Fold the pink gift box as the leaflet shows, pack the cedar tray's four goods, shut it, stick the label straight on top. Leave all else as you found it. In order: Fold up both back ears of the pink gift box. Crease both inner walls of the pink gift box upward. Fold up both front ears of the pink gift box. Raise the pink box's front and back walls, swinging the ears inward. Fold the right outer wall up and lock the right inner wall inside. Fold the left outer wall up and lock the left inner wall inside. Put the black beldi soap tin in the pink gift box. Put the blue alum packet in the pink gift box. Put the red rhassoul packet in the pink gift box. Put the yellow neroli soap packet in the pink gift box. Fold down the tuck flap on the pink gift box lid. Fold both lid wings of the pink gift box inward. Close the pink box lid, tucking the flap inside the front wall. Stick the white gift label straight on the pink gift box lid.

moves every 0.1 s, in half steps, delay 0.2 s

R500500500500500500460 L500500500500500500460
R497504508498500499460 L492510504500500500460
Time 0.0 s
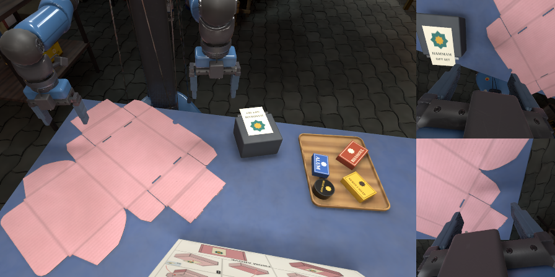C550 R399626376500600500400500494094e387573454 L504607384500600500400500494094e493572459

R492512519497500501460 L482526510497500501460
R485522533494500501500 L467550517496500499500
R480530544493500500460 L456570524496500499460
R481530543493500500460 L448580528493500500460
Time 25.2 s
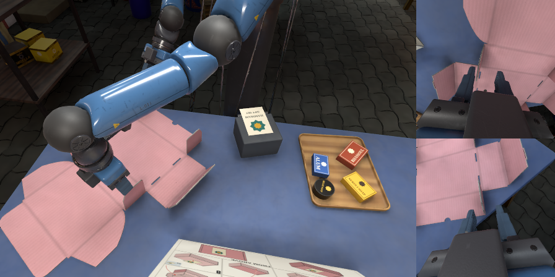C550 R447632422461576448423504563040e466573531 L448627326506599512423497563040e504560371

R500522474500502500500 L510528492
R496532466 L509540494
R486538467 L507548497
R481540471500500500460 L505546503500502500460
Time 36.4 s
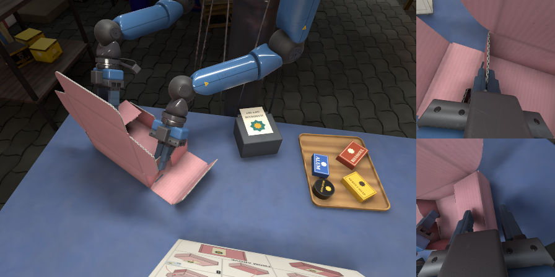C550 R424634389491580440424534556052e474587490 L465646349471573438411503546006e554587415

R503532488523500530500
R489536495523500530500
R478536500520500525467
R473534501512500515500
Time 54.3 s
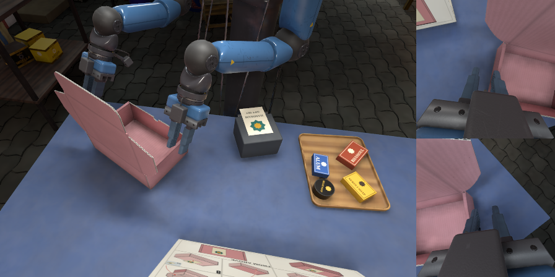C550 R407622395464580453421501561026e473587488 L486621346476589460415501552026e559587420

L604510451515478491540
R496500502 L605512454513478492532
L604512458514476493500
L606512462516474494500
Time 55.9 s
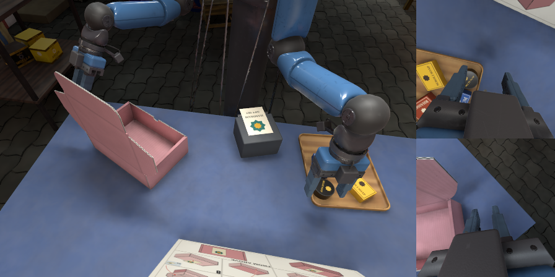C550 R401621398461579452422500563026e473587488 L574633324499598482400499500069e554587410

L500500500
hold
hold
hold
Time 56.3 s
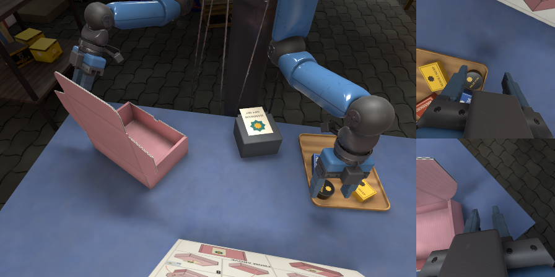C550 R401621399461579452422500563026e473587488 L574633324500598482400500499069e554587410

B495497503
B486492510
B479487514
B480488513
B489493507
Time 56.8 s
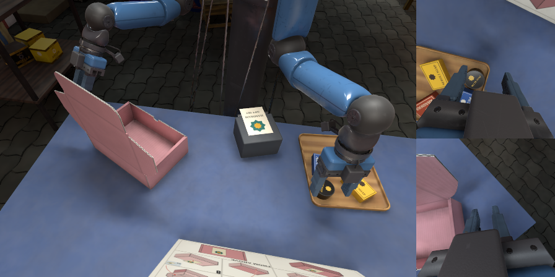C550 R403622399462579452421500561026e474587493 L578633328501599483400501497069e556587417

hold
hold
hold
hold
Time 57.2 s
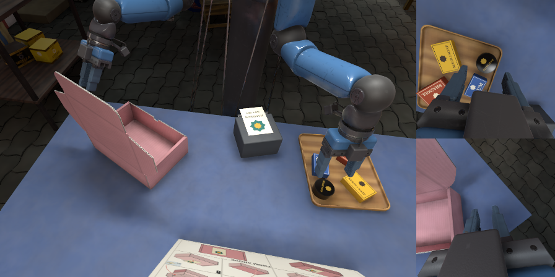C550 R405621405463578450420500560026e474587496 L581632337501598481400500495069e557587421

hold
hold
R501498506
hold
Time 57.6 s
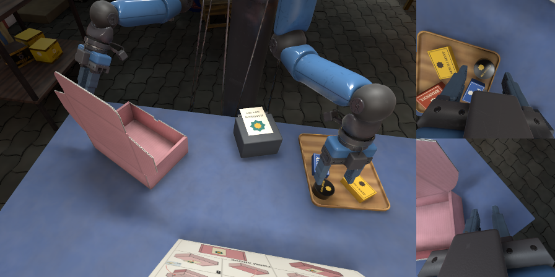C550 R405621403463579451420500560026e474587495 L581633334501598482400500495069e557587421

hold
L499510497
L500520500
L500534500
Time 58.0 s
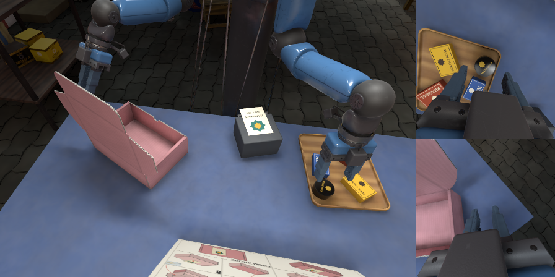C550 R405621403463579451420500560026e474587495 L581633335501598482400500495069e557587421

L500548500502500501500
L499550497
L499544497
L500532500
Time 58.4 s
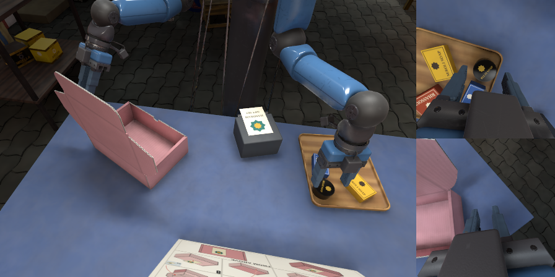C550 R405621403463579451420500560026e474587495 L581642335501599483400500495069e557587421

L499522502
hold
hold
L502498501500500500497
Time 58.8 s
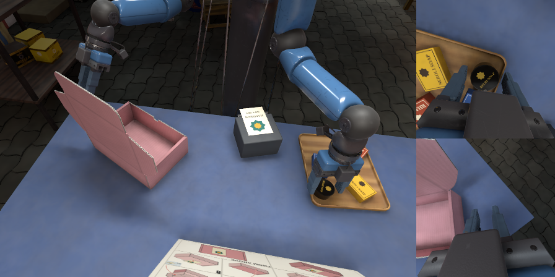C550 R405621403463579451420500560026e474587495 L580649334501599483400500495069e557587421

hold
L501500498
hold
hold
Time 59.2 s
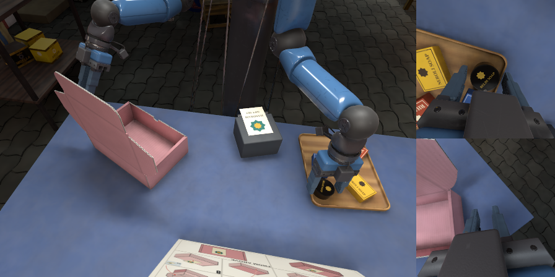C550 R405621403463579451420500560026e474587495 L581648335501599483400500495069e557587421

L500500500500500500497
hold
L500500500500500500497
hold
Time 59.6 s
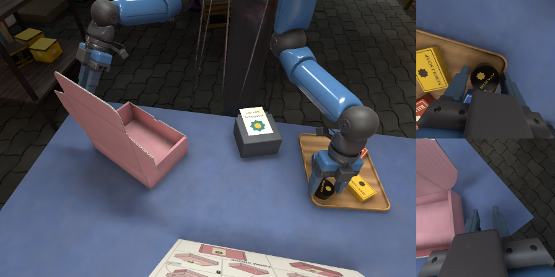C550 R405621403463579451420500560026e474587495 L581649334501599483400500495063e557587421

L500498500500500500497
hold
L499500502500500500497
hold
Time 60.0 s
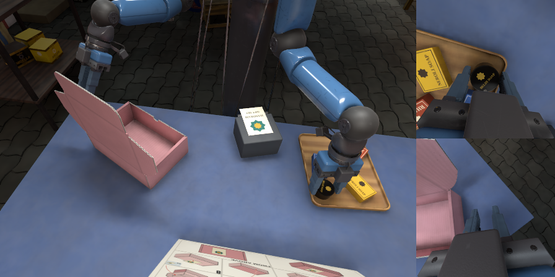C550 R405621403463579451420500560026e474587495 L581648334501599483400500495057e557587421

L500500500500500500497
hold
L500500500500500500497
hold
hold
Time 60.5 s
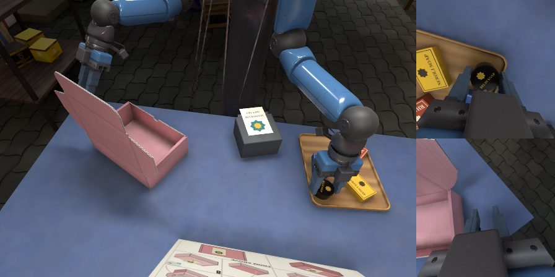C550 R405621403463579451420500560026e474587495 L581648334501599483400500495053e557587421

hold
hold
L501498503
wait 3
L500478500
L497456501
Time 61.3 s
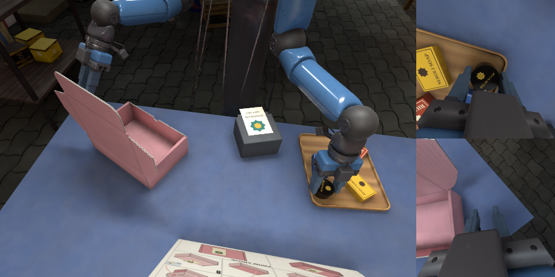C550 R405621403463579451420500560026e474587495 L581648335501599483400500495053e557587421

L476442503500504500500
L450438507500508500500
L416452511503516499500
L389474515504520501500
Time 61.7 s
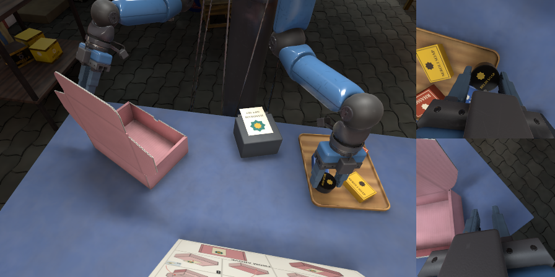C550 R405621403463579451420500560026e474587495 L575637335500599483400500498053e556587423

L380486519504522501500
L379488521504522501500
L378486518502522501500
L378484518502522501500
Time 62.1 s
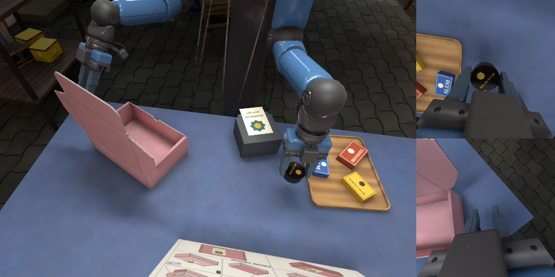C550 R405621403463579451420500560026e474587495 L550632339499599486401501514053e556588426

L380480519502520501500
L381474517500520500500
L381470517499520502500
L381468520499518502500
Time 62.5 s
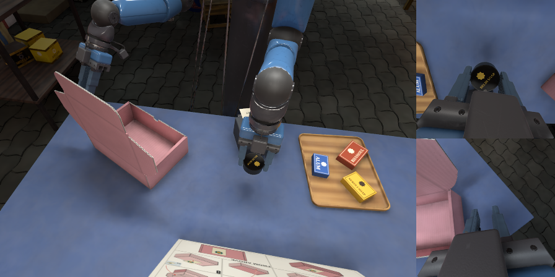C550 R405621403463579451420500560026e474587495 L523628343497599487405501530053e555587422

L380470522499516502500
L380472522498516503500
L381476524499516502500
L380482529501516503500
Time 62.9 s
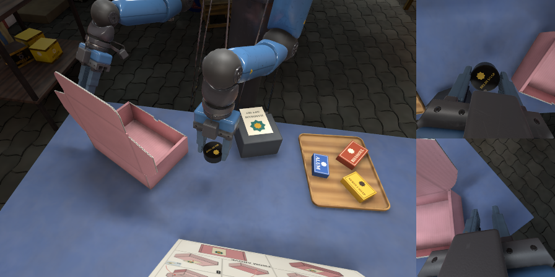C550 R405621403463579451420500560026e474587495 L497621347495599486409501542053e548587415

L379488531501514503500
L380494533498514503500
L380500536498512503500
L382506537501512503500
